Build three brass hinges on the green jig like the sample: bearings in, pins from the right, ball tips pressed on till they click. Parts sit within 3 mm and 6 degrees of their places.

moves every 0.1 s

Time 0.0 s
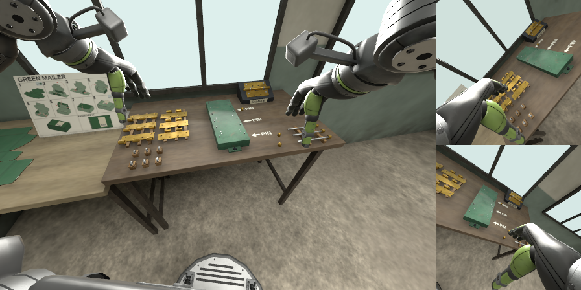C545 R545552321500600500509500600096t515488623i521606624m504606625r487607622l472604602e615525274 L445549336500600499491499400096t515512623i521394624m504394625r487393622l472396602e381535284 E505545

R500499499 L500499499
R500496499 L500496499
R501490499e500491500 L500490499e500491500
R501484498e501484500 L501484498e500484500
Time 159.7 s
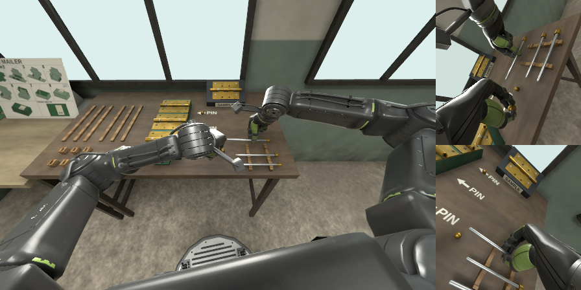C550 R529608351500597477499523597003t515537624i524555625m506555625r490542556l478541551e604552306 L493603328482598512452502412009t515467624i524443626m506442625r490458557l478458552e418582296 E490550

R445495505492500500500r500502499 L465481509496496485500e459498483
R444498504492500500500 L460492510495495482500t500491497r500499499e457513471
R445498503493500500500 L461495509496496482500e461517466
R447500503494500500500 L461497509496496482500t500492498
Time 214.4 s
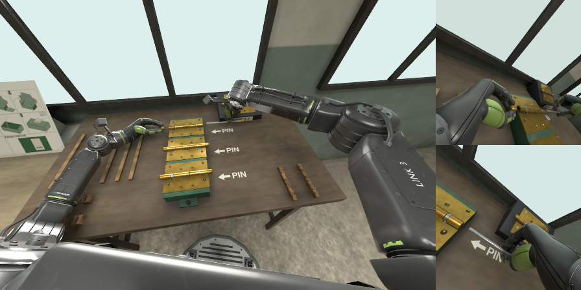C550 R509609378502600500490500599003t515538624i523555626m507556625r490543556l478541551e574554307 L436611368595527514514501401007t515466624i524444625m506443625r490457556l478458551e389604262 E507550

R497503502500495505500
R496503501500496504500
R495501500500498503500
R494500498500499501500
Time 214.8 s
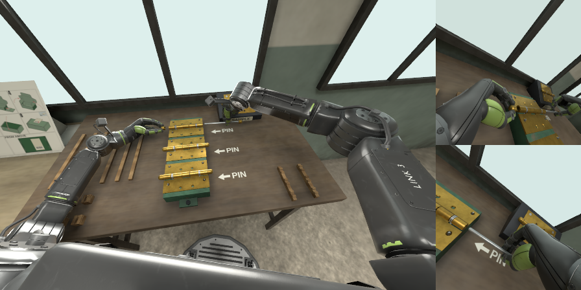C550 R507611379497600500484500599003t515538624i523555626m507556625r490543556l478541551e575556307 L436611368595527514514501401007t515466624i524444625m506443625r490457556l478458551e389604262 E507550

R493499498
R492498498
R495498498
hold
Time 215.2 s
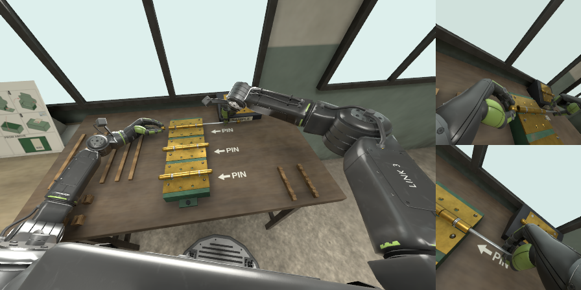C550 R505611379497600500484500599003t514538624i523555626m507556625r490543556l478541551e573556307 L436611368595527514514501401007t515466624i524444625m506443625r490457556l478458551e388604261 E507550

hold
hold
R503497498
R509497498
R513495497
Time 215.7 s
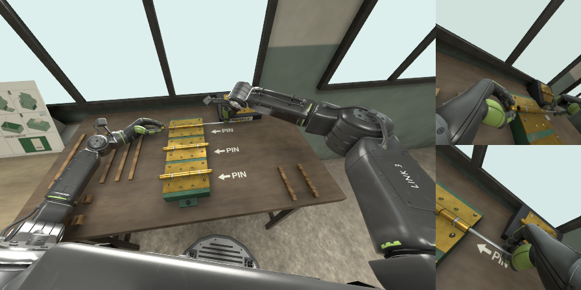C550 R506610378497600500484500599003t515538624i523555626m507556625r490543556l478541551e574556307 L436611368595527514514501401007t515466624i524444625m506443625r490457556l478458551e389604261 E507550

R514493496
R509494497
hold
R501499499
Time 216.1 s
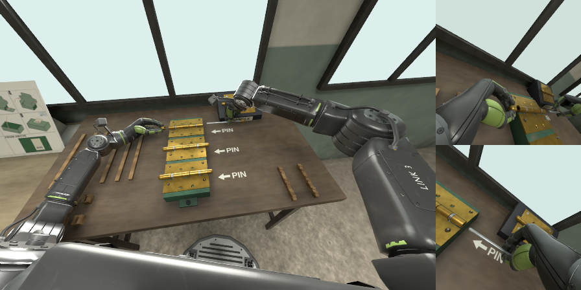C550 R510609378497600500484500599003t515538624i523555626m507556625r490543556l478541551e578555306 L436611368595527514514501401007t515466624i524444625m506443625r490457556l478458551e388604262 E507550

hold
R501499499
R498500500500501499500
R495502501500501498500
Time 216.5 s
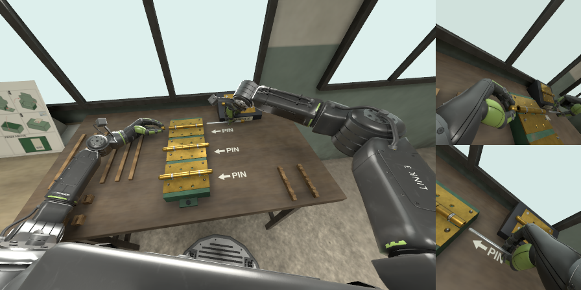C550 R509609378497600500484500599003t515538624i523555626m507556625r490543556l478541551e577556306 L436611368595527514514501401007t515466624i524444625m506443625r490457556l478458551e389604262 E507550

R494503501501501497500
R494503501
R495501500
R495499499500500499500e492496502
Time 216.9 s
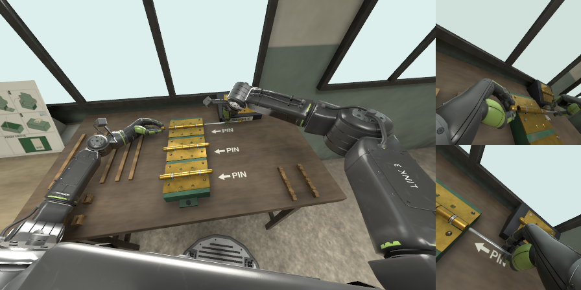C550 R507611379500600501485499599003t515538624i523555626m507556625r490543556l478541551e573556307 L436611368595527514514501401007t515466624i524444625m506443625r490457556l478458551e389604261 E507550

R493498498
R492498497
R495498498
hold
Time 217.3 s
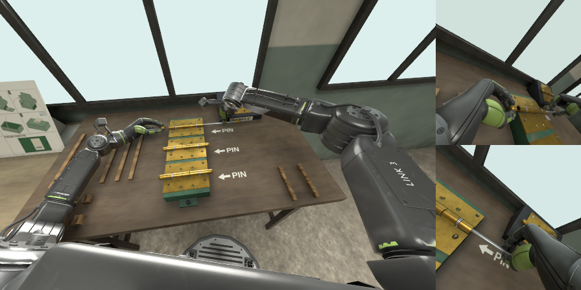C550 R504611378501600500485500599003t515538624i523555626m507556625r490543556l478541551e571555308 L436611368595527514514501401007t515466624i524444625m506443625r490457556l478458551e389604262 E507550

hold
hold
R493499497
R484499496
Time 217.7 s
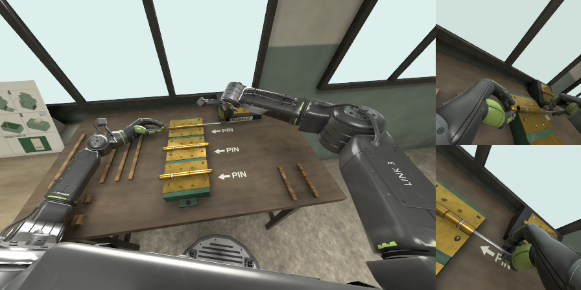C550 R501611378501600500485500599003t515538624i523555626m507556625r490543556l478541551e569555308 L436611368595527514514501401007t515466624i524444625m506443625r490457556l478458551e388604262 E507550

R478499496
R476498496i499494497m499495497
R476498495
R477499495t503508497i500496498m499496498
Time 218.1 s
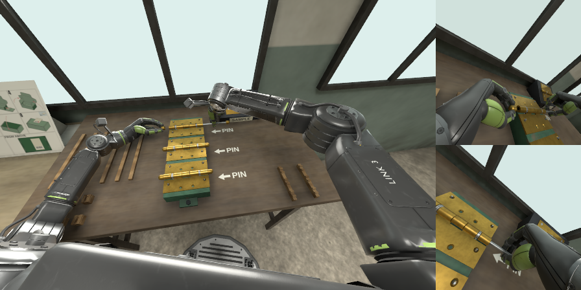C550 R491611376501600500485500599003t515538624i523555625m506556625r490543556l478541551e561555309 L436611368595527514514501401007t515466624i524444625m506443625r490457556l478458551e389604262 E507550

R481499496t501503499i500498500m500499500
R484499497t500499500i500501501m501501501
R491499498t500497500i500503500m501504500
R499499499t500495500i500505500m500506500
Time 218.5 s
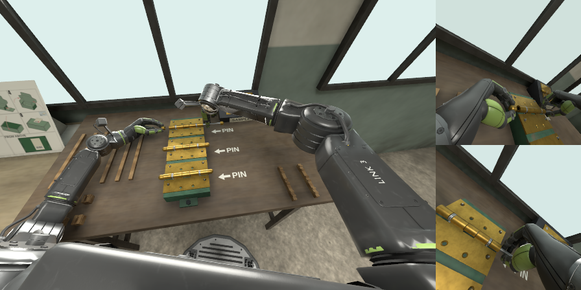C550 R485611376501600500485500599008t515535624i524557626m507558625r490543556l478541551e555556310 L436611368595527514514501401007t515466624i524444625m506443625r490457556l478458551e389604262 E507550

R506499500t500490500i500511500m500510500r500500503l500500503
R510499500t500492500i500509500r500499503l500499503e506497500
R515498500t500495500r500498507l501498506e512496499
R520498501500500501500t500499500r500499503l500499504
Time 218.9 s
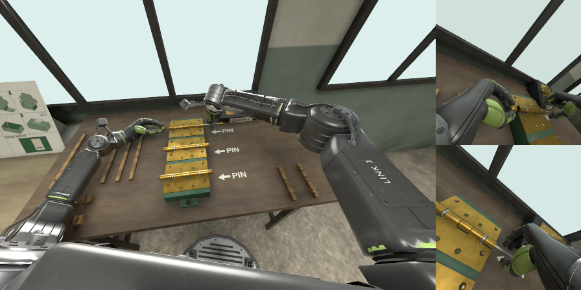C550 R490611376501600501485500599025t515527624i524567625m507567625r490541561l478540555e559555310 L436611368595527514514501401007t515466624i524444625m506443625r490457556l478458551e389604262 E507550

R526499502r500500502l500500503
R528499503r500500502l500500502
R526499503500500501500
R521499501r500500502
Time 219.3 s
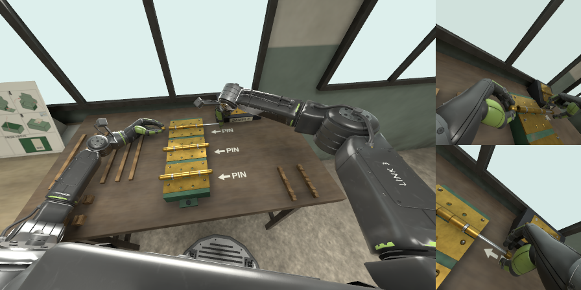C550 R501611378499600500485499599025t515527625i524567625m507567625r490541563l478540558e568556308 L436611368595527514514501401007t515466624i524444625m506443625r490457556l478458551e389604262 E507550

R512499500r500500502l501500501
R504498499
hold
Rr500499501l500500501
hold
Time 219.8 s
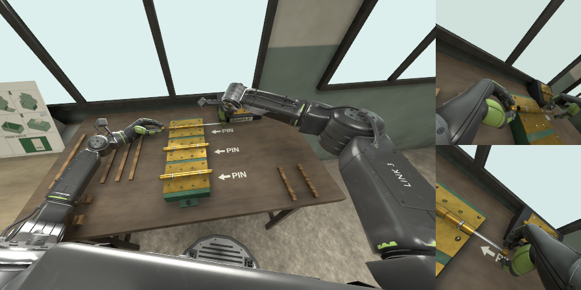C550 R502611378500600500485500599025t515527625i524567625m507567625r490541565l479540559e570556308 L436611368595527514514501401007t515466624i524444625m506443625r490457556l478458551e389604262 E507550

R502498499
R502496499501501499500t500506500i500495500m500495500
hold
Ri500495500m500495500
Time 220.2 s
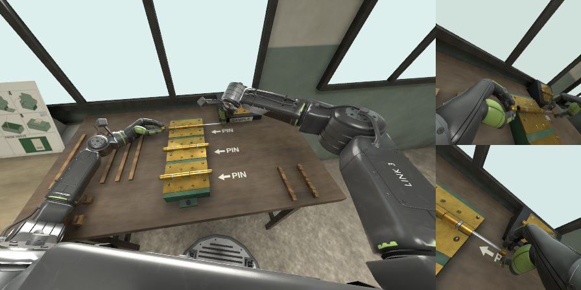C550 R503610378500600501486499599018t515531625i524564626m507564625r490540566l478540560e570556308 L436611368595527514514501401007t515466624i524444625m506443625r490457556l478458551e389604262 E507550

Rt500505500i500494500m500494500
Rt500505500i500495500m500495500
Rt500500499i500498500m500494500
Rt500499499i500500499m500494499
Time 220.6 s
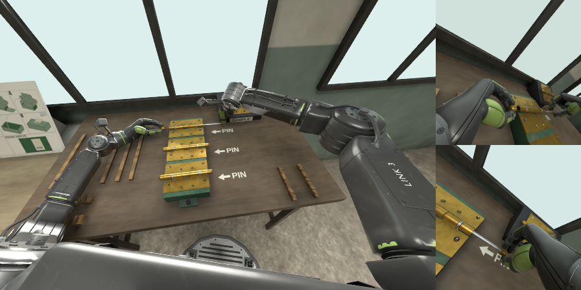C550 R503610378500600501486499599011t515532625i524560626m507557626r490540566l478540560e570556308 L436611368595527514514501401007t515466624i524444625m506443625r490457556l478458551e389604262 E507550

Rm500494500
Rt500502500i500497500m499499500
Rt501507499i499495499m499499499r500500499l500500499
R499499499t501510498i499494499m499499498r500500497l501500497
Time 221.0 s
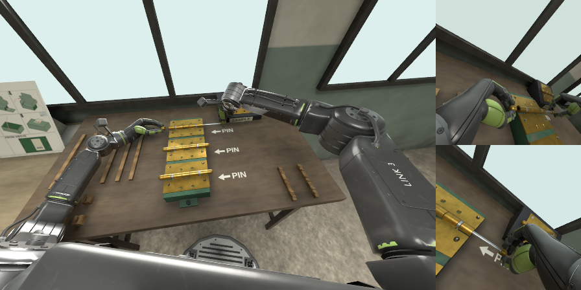C550 R503610378500600501486499599009t515532624i524560626m506553625r490540566l478540559e570556308 L436611368595527514514501401007t515466624i524444625m506443625r490457556l478458551e389604262 E507550

R490499497t501506498i499496498m500500499
R480499496i499495499m500499500r500500497e481498504
R473499496t501506498i499494498r500500497l500500498e476497504
R471499495l500500498
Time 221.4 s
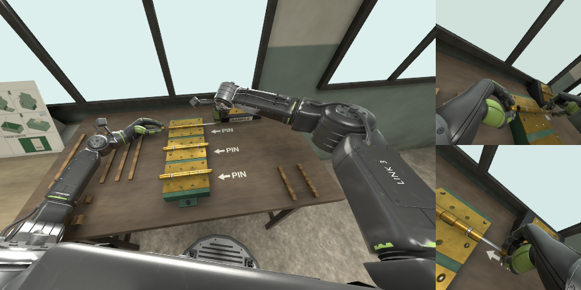C550 R495609377501600501486499599008t514533624i524559626m506552624r490540562l479540556e564554309 L436611368595527514514501401007t515466624i524444625m506443625r490457556l478458551e388604262 E507550

R472499495t502508498r500501497l500500498
R476500496t502509498i499494498m500499499l500501498
R483500496t502510498i499493498r500501497l501501498 L505500500499500500500
R489500497t502511497m500498499l500501498 L508501502
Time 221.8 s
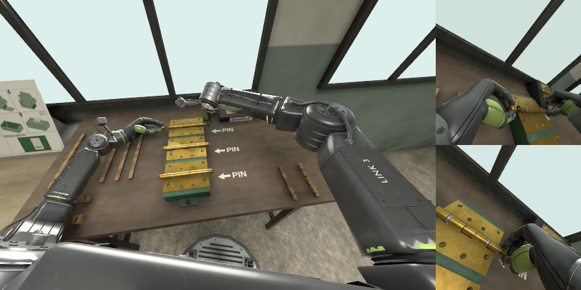C550 R485609376501600501486499599007t514533624i524559626m506551624r490541559l479540554e555554310 L436611368595527514514500401007t515466624i524444625m506443625r490457556l478458551e389603262 E507550

R494500498t502511497i499492498r500501498l500501498 L509500502499501501500
Rt502511497i498491497 L508499501
Rl500501499 L506498500500500500500
Rr499501499 L504499499i499506498m500505498
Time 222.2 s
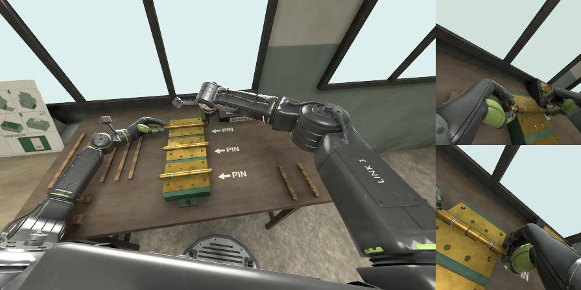C550 R484609376501600501486499599006t514534624i524559626m506550623r490542557l478542552e554555310 L439611369595527513513500401007t514466624i523444625m506443625r490457556l478458551e389603264 E507550

hold
hold
Rt503515496i498491497m500498499r500501500 L504499499t503485495i498507497m500506497
R499500498t505523491i498486495m500494497 Lt504477491i497512496m499510495r500500501l500500501
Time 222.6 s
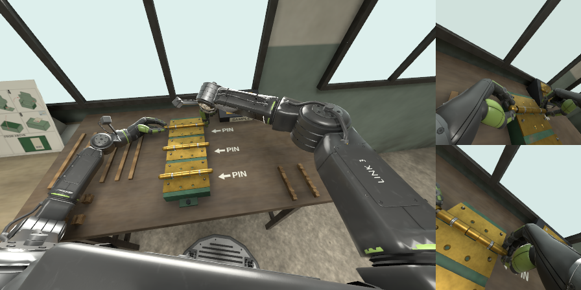C550 R484609376501600501486499599006t514534624i524559626m506550623r490542556l478542551e554555310 L439611369595527513514500401007t514466624i524444625m507443625r490457556l478458551e389603263 E507550

R498500498t505528489i497484494m499492496 L506499499t505472488i497514494m499513494e500497501
R496500498t506528488i497483493m499492496 L507499499e501497501
R494500497t506528488i496481493m500497499 L509499499r500500499l501500499
R493500497i497482493m500497498r500500499 L511500499
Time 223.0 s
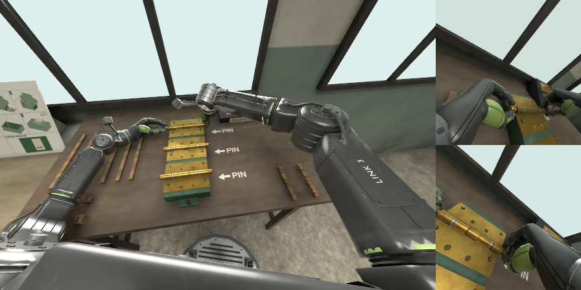C550 R484610376501600501487499599002t513535624i523559626m505545621r490543556l478542551e553555310 L440612369595527513514500401006t514465623i524444625m507443625r490457557l478458552e389603264 E507550

R492500496m500496498 L512500499
R490500495 L514500498
R488500495t505528488i498483493 L516499498t505474489m499513493
R488500495 L515499498
